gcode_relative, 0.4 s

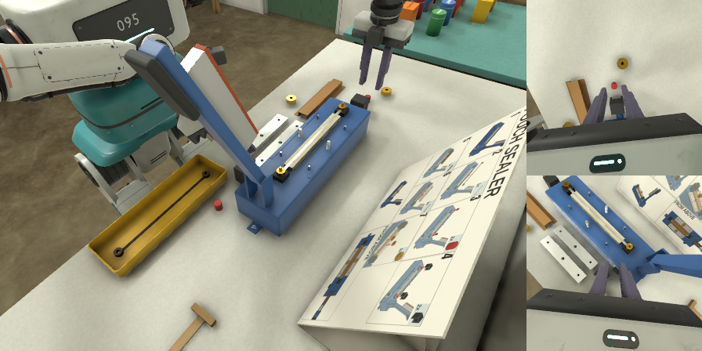R 436 15 908, 39 33 -86, 67 -74 2, 24. L 474 449 864, 0 0 -100, 100 7 0, 35. Camera 804 -300 1385, -48 46 -75, 74 67 -6

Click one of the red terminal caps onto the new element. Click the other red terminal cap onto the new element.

T1 G91 G1 X-32.4 Y-13.0 Z-10.1 A-7.1 B7.6 C22.3 S34.5
